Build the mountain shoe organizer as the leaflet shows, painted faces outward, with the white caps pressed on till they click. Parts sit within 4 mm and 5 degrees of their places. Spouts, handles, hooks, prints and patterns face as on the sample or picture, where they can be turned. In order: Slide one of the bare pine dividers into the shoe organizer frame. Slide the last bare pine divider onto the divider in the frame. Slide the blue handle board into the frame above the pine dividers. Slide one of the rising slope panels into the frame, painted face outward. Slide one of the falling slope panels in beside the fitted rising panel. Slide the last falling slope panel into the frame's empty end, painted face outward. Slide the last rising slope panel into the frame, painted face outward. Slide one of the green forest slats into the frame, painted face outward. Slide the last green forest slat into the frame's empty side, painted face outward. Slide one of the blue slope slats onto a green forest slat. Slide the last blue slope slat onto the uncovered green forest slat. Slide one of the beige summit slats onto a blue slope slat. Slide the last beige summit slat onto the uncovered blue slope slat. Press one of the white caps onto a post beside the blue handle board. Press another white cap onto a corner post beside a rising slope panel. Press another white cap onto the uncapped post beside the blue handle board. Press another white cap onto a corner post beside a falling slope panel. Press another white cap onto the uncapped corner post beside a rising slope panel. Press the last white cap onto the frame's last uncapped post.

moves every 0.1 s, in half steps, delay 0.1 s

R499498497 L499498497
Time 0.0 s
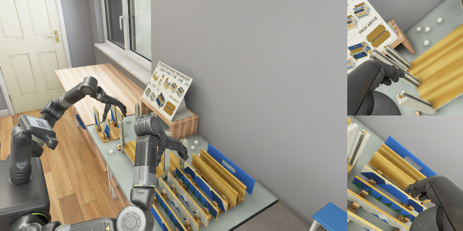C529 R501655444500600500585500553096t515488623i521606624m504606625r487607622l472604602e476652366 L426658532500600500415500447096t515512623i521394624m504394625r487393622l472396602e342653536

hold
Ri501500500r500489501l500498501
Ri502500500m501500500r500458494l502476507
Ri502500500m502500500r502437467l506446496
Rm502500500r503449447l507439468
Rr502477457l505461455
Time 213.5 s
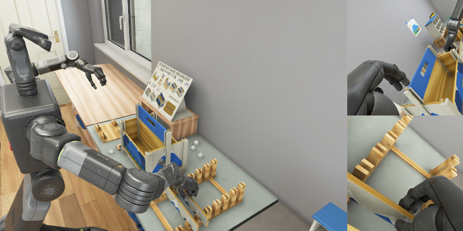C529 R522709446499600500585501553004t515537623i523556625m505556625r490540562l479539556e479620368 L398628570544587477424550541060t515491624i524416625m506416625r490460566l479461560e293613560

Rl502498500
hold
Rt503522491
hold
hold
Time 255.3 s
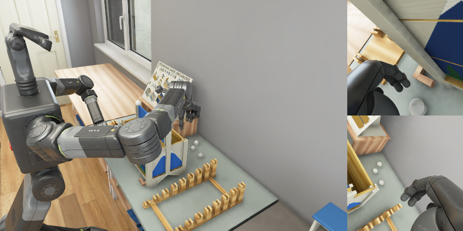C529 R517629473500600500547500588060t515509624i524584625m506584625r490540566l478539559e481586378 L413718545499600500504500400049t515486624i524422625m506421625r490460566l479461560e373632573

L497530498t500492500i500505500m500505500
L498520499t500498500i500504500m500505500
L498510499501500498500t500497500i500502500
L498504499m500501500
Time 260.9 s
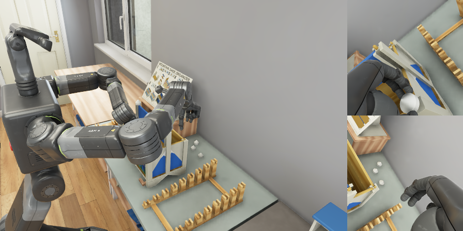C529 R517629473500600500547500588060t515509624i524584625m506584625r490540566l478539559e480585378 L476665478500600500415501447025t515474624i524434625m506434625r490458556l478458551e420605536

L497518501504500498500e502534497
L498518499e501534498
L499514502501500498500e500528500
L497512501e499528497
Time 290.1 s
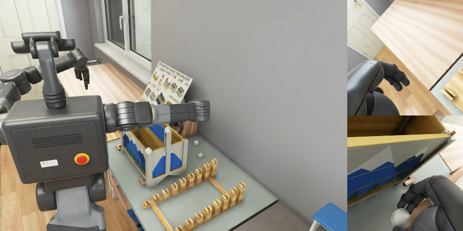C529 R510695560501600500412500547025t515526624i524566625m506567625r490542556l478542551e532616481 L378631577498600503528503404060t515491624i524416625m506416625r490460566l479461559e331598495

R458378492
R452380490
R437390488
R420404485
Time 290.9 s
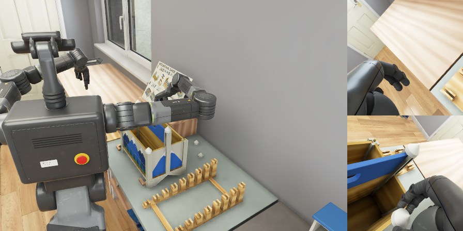C529 R486655556501600500412501547025t515526624i524566625m506567625r490542556l478542551e535607475 L378631577498600503528503404060t515491624i524416625m506416625r490460566l479461559e331598495

R395428482
R390440481
R387466479
R387506479
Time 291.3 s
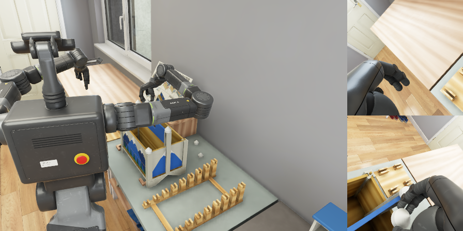C529 R466642553501600500412500547025t515526624i524566625m506567625r490542556l478542551e531610483 L378631577498600503528503404060t515491624i524416625m506416625r490460566l479461559e332598495

R395546482e474522543
R405576483
R417586483
R426584484 L499496497
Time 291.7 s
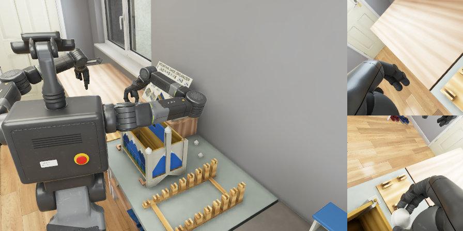C529 R445649550501600500412501547025t515526624i524566625m506567625r490542556l478542551e526615492 L378631577498600503528503404060t515491624i524416625m506416625r490460566l479461559e332598495

R440570488
R458550492500500500500
R478526494
R491510495
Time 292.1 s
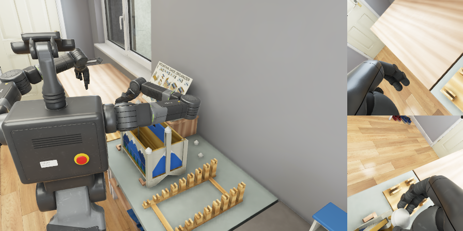C529 R433663548501600500412501547025t515526624i524566625m506567625r490542556l478542551e521621498 L378631577498600503528503404060t515491624i524416625m506416625r490460566l479461559e332598495

hold
hold
hold
R497504498502500501500
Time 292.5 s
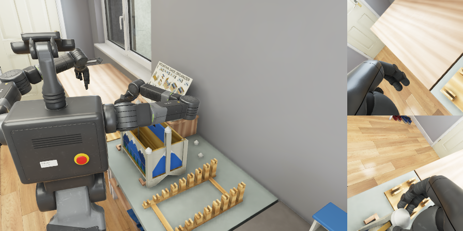C529 R432665548501600500412501547025t515526624i524566625m506567625r490542556l478542551e520622498 L378631577498600503528503404060t515491624i524416625m506416625r490460566l479461559e332598495

R497512498504500500500
R496518495
R498516496
R498514496502500501500
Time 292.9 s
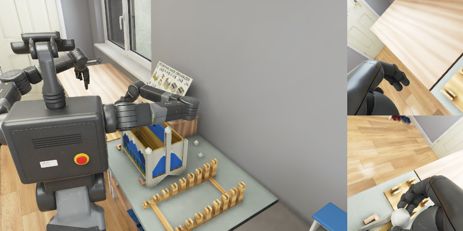C529 R432667548500600502412500547025t515526624i524566625m506567625r490542556l478542551e520623497 L378631577498600503528503404060t515491624i524416625m506416625r490460566l479461559e332598495

R498512499
hold
R499502497
hold
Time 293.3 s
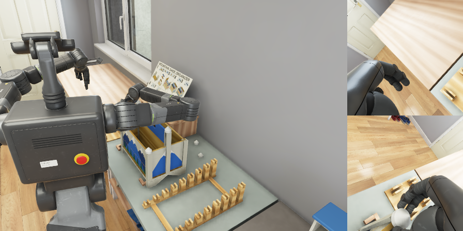C529 R432670548500600502412499547025t515526624i524566625m506567625r490542556l478542551e521623497 L378631577498600503528503404060t515491624i524416625m506416625r490460566l479461559e332598495

hold
hold
R499500497t502518495i498492498m500491496r500500501l501499501
R499504497t504531488i497485496m499485493
R498510496t505540481i497480493m499480490
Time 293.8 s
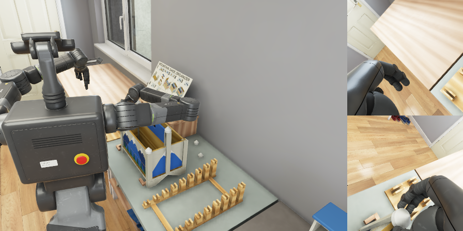C529 R432670548500600502412499547024t515527624i524566625m506566625r490542557l478542551e521623497 L378631577498600503528503404060t515491624i524416625m506416625r490460566l479461559e332598495

R498512496i497480493m499481491
R498516496i497479492m500480491r500501499l500500499
R497518498
Rl500501499
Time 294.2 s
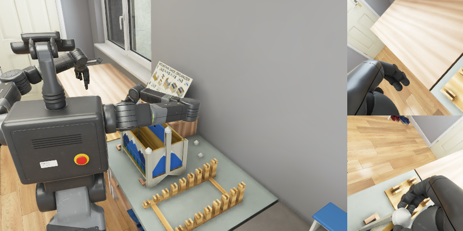C529 R432671548499600503412498548022t515528624i523565625m506566624r490543557l478541551e521624497 L378631577498600503528503404060t515491624i524416625m506416625r490460566l479461559e332598495

hold
hold
R499508495
R499502495
R499496495
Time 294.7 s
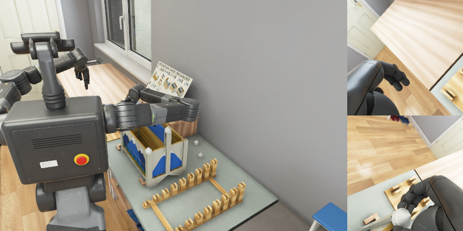C529 R432671548499600503412498548023t515527624i523565625m507565624r490543556l478542551e521624497 L378631577498600503528503404060t515491624i524416625m506416625r490460566l479461559e332598495

R499490495
hold
hold
Rt503531488i498485495m498485494
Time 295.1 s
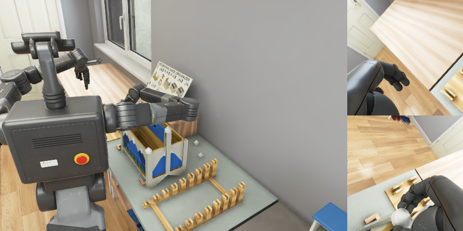C529 R432670548500600502412499548023t515528624i523565625m507565624r490543556l478542551e521624497 L378631577498600502528503404060t515491624i524416625m506416625r490460566l479461559e332598495

R498494496t501511497i499495499m499495498
Rt500499500i500501500m501500500
Rt500499500i500501500m501501500
Rt500499500i500502500m501502500
Rt500498500i500502500m500502500
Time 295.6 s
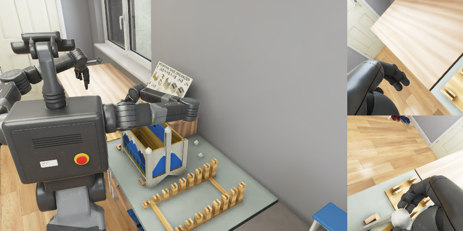C529 R432670548500600502412499547027t515525624i524567625m507568625r490543556l478542551e521624497 L378631577498600503528503404060t515491624i524416625m506416625r490460566l479461559e332598495

Rt500494500i500506500m500505500r500499501l500499501
R499496497t500489500i500511500m500512500r500500503
R499484497t500486500i500516500m500515500r500498506l501498505
R499466497i500511500m499511500r500499503l500499503
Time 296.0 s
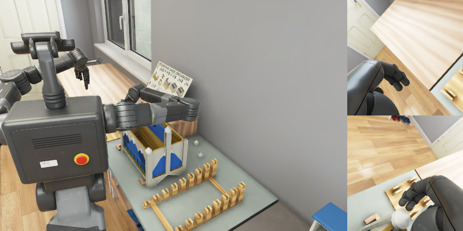C529 R432670548500600502412499547044t515517624i524576625m507577625r490543558l478541552e521624497 L378631577498600503528503404060t515491624i524416625m506416625r490460566l479461559e332598495

R503438499500502500500r500497504l501499506
R511416502500506500500r500498504l500499504
R537408508500516500500l501499504
R565410513500526500500l500500502
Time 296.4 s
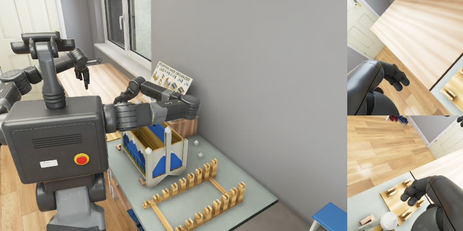C529 R433658548500600502413499550060t515509624i524584625m506584625r490539564l479539558e521621497 L378631577498600503528503404060t515491624i524416625m506416625r490460566l479461559e332598495

R585416518498532499500r500501501
R591422519498536499500r500501501
R596436522500538500500
R599452522500540500500
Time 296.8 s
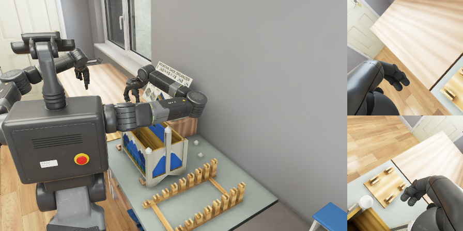C529 R450642552500600502426499567060t515509624i524584625m506584625r490540566l478539560e527614491 L378631577498600503528503404060t515491624i524416625m506416625r490460566l479461559e332598495

R603480522500542500500
R605506523498542499500
R607526524498542499500
R605532523500542500500
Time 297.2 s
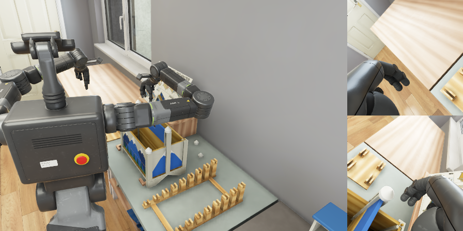C529 R470640557500600501447499585060t515509624i524584625m506584625r490540566l479539560e533609480 L378631577498600503528503404060t515491624i524416625m506416625r490460566l479461559e332598495

R605534523501542498500
R605534523501542498500
R607534524500544500500
R605534523500544500500
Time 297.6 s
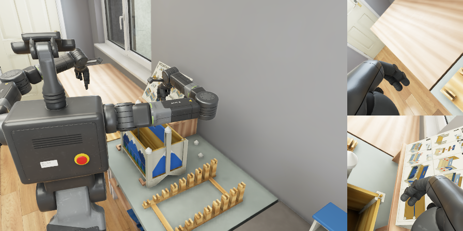C529 R491647562501600501473500596060t515509624i524584625m506584625r490540566l479539560e536605471 L378631577498600503528503404060t515491624i524416625m506416625r490460566l479461559e332598495

R607536524500542500500
R604538525501542498500
R599546522500540500500
R591560519500538500500
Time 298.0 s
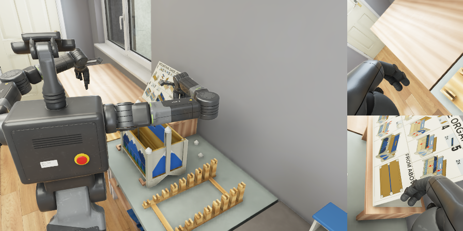C529 R512655567500600500502500600060t515509624i524584625m506584625r490540566l479539560e537603468 L378631577498600503528503404060t515491624i524416625m506416625r490460566l479461559e332598495

R574580516500530500500
R558598511501524498500
R548608510501520498500
R548608510501520498500
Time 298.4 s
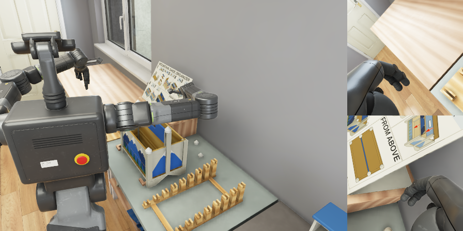C529 R526671571500600500521500598060t515509624i524584625m506584625r490540566l479539560e536605470 L378631577498600503528503404060t515491624i524416625m506416625r490460566l479461559e332598495

R548606510500520500500
R548608510500520500500
R548608510501520498500e481544544
R546606509501518498500
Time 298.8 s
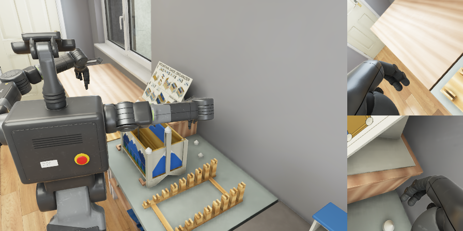C529 R536693573500600499534501594060t515509624i524584625m506584625r490540566l479539560e534612477 L378631577498600503528503404060t515491624i524416625m506416625r490460566l479461559e332598495

R543596509501518498500
R540588507500516500500
R530566504501512498500
R520540502501508498500
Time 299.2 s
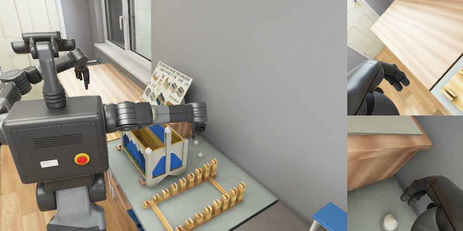C529 R544712575499600499545501590060t515509624i524584625m506584625r490540566l479539560e529622485 L378631577498600503528503404060t515491624i524416625m506416625r490460566l479461559e331598495

R507518500501504498500
hold
R498496496
hold
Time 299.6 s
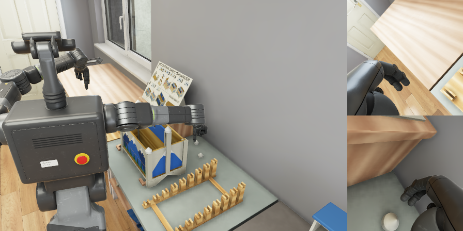C529 R546716576500600499547500588060t515509624i524584625m506584625r490540566l479539560e526626488 L378631577498600503528503404060t515491624i524416625m506416625r490460566l479461559e331598495

hold
R498510496t500507500i500494500m500494500
R498524496t500512500i500488500m500489500
R495536497t500513500i500488500m500488500
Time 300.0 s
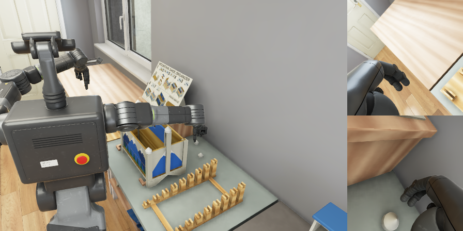C529 R546718575500600500547500588054t515512624i524581625m506581625r490540566l479539560e526626488 L378631577498600503528503404060t515491624i524416625m506416625r490460566l479461559e331598495

R495536497t500511500i500488500m500488500
R497528498t500508500i500495500m500495500
R498520496t500502500i500495500m500495500
R499508497t500502500i500498500
